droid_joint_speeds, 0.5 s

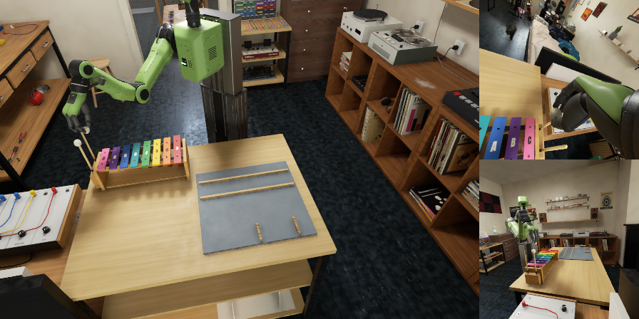R joints 58 -11 83 -104 -10, 668 -51 321, 2 0 -100, 96 29 2, 18, tips 15 29 124, 24 61 126, 6 61 125, -10 43 56. Torso joints 724. Base. Camera 1029 1012 981, -58 -46 -68, -60 80 -3

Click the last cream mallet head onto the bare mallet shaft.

[0.00, 0.00, 0.00, 0.00, 0.00, 0.97, 0.000, 0.000, 0.000, 0.000, 0.000, 0.000, 0.000, 0.000, 0.000, 0.000, 0.000, 0.000, 0.000, 0.000, 0.000, -0.242]
